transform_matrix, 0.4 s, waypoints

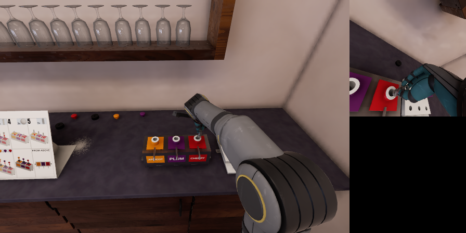R 521 30 191, 0 0 -100, 87 -50 0, 10, tips 13 26 104, 18 48 105, 3 50 106. Base. Camera 25 156 662, 78 -3 -63, -4 -100 0
matrix: 0.501 0.865 0.003 0.521 0.865 -0.501 0.002 0.030 0.003 0.001 -1.000 0.191; gripper: 0.010; thumb: 0.013 0.026 0.104; index: 0.018 0.048 0.105; middle: 0.003 0.050 0.106
base: 0.000 0.000 0.000

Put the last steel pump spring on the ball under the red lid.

matrix: 0.500 0.866 0.002 0.522 0.866 -0.500 0.004 0.036 0.005 0.000 -1.000 0.189; gripper: 0.000; thumb: 0.014 0.032 0.102; index: 0.018 0.046 0.104; middle: 0.004 0.046 0.104
